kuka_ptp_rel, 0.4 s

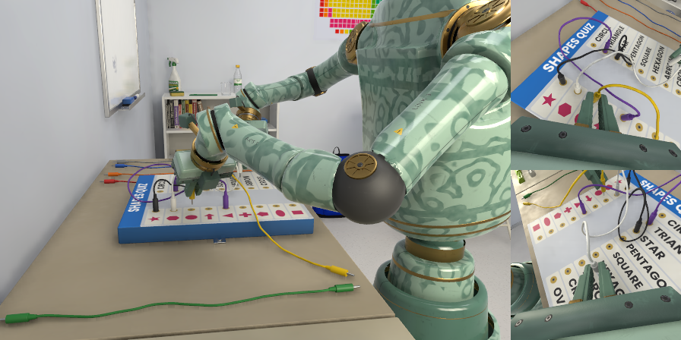R joints 25 71 -33 123 107 -57 -24, 418 -228 88, 22 65 -72, 94 -34 -2, 11. L joints 60 23 -61 94 82 -68 4, 540 -30 85, 22 -66 -72, -94 -33 1, 10. Torso joints 262. Base. Camera 540 831 359, -14 -95 -26, -99 15 1

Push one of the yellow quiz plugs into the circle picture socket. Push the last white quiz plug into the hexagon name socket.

R: PTP_REL {A1 4.12, A2 -6.59, A3 -3.14, A4 -0.70, A5 -5.51, A6 -3.14, A7 6.33}
R: GRIP(0.0)
L: PTP_REL {A1 0.10, A2 -1.05, A3 -0.22, A4 -0.78, A5 -1.11, A6 0.27, A7 0.63}
L: GRIP(0.0)
